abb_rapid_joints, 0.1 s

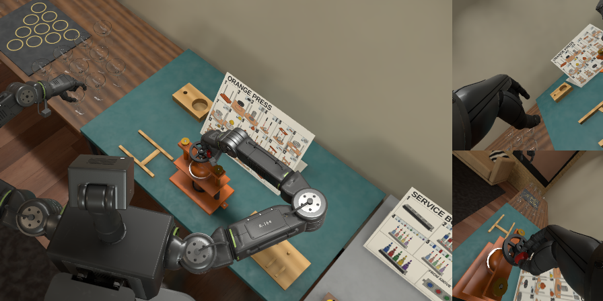R joints 104 61 -106 120 88 -45 9, 487 -155 309, 2 3 -100, 62 79 4, 11, tips 12 26 104, 20 49 105, 5 49 105, -8 36 47, -18 35 43. L joints 115 82 -115 105 117 -29 -27, 559 310 377, 34 -25 -91, -74 52 -42, 23, tips 13 -15 104, 12 -64 105, 6 -36 62, -8 -34 55, -18 -33 50. Torso joints 802. Base. Camera -289 -322 1622, 52 7 -85, 22 -98 5
T_ROB_R: MoveAbsJ [104.4,60.7,-106.0,119.9,88.0,-44.7,9.0], vmax, fine, tool0;
T_ROB_R: g_MoveTo 10.6;
T_ROB_R: Set_thumb [12.3,25.8,104.1];
T_ROB_R: Set_index [19.6,49.2,105.4];
T_ROB_R: Set_middle [5.4,48.8,104.7];
T_ROB_R: Set_ring [-8.4,35.6,47.2];
T_ROB_R: Set_little [-18.4,35.4,42.8];
T_ROB_L: MoveAbsJ [115.2,81.7,-115.2,105.1,117.3,-28.6,-27.0], vmax, fine, tool0;
T_ROB_L: g_MoveTo 22.8;
T_ROB_L: Set_thumb [12.8,-14.7,104.3];
T_ROB_L: Set_index [12.4,-64.0,105.4];
T_ROB_L: Set_middle [5.6,-36.2,62.0];
T_ROB_L: Set_ring [-8.2,-34.0,55.2];
T_ROB_L: Set_little [-18.1,-32.9,49.6];
Set_torso [802.0];
Set_base [0.0,0.0,0.0];

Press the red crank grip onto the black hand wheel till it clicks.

T_ROB_R: MoveAbsJ [103.8,60.4,-106.1,119.4,87.9,-44.1,8.5], vmax, fine, tool0;
T_ROB_R: g_MoveTo 0.0;
T_ROB_R: Set_thumb [14.1,38.1,100.2];
T_ROB_R: Set_index [17.9,39.8,101.7];
T_ROB_R: Set_middle [5.3,45.6,103.4];
T_ROB_R: Set_ring [-8.9,35.0,46.9];
T_ROB_R: Set_little [-18.0,35.1,42.7];
T_ROB_L: g_MoveTo 23.0;
T_ROB_L: Set_thumb [12.8,-14.1,104.5];
T_ROB_L: Set_index [12.5,-64.2,104.7];
T_ROB_L: Set_middle [5.6,-36.3,62.1];
T_ROB_L: Set_ring [-8.2,-34.0,54.4];
T_ROB_L: Set_little [-17.4,-33.1,48.8];
Set_base [0.1,-0.1,0.0];
